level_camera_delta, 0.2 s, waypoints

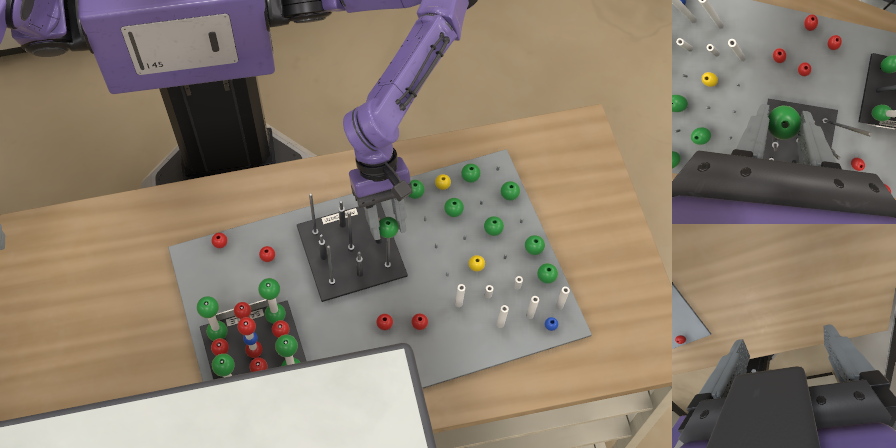R -664 1453 744, 0 100 0, -99 0 -13, 94. L 27 1567 820, 12 91 -40, -96 0 -29, 36. Base. Camera 2542, -4 88 47, 100 4 0

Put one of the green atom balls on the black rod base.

R500500500 L500550500499500499491 B500500500
